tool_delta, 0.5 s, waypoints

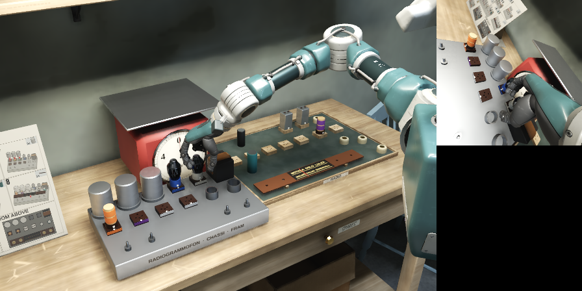R -66 627 1012, -1 100 0, -93 -1 36, 42, tips 15 18 124, 24 75 125, 6 76 125, -10 40 66, -22 39 60. Base. Camera 779, -1 49 87, 100 3 0

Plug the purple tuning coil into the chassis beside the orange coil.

R344382500501500499500t500500500i500500500m500500500r500500500l501500499 B500500500
